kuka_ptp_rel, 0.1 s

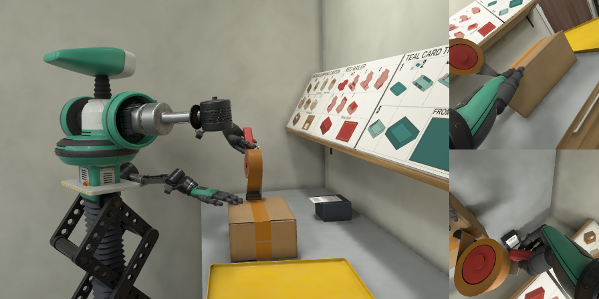R joints 96 71 -91 130 49 -92 -15, 444 -334 293, 23 -85 -47, 64 49 -59, 16, tips 7 27 124, 22 55 125, 4 61 125, -12 53 120, -29 57 109. L joints 29 -7 -82 88 -2 -42 30, 261 -330 71, 18 -36 -92, -39 83 -40, 30, tips 55 -104 74, 27 -144 97, 5 -153 102, -18 -145 97, -40 -123 86. Torso joints 322. Base. Camera -590 -1339 503, 66 74 -14, 74 -67 -6

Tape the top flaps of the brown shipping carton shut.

R: PTP_REL {A1 -0.10, A2 -1.17, A3 0.06, A4 -0.82, A5 0.00, A6 -0.24, A7 0.26}
R: GRIP(1.4)
R: SET_thumb({thumb_x 1.0, thumb_y 0.3, thumb_z -0.5})
L: PTP_REL {A1 0.03, A2 0.02, A3 0.02, A4 -0.01, A5 0.07, A6 0.03, A7 -0.02}
L: GRIP(14.8)
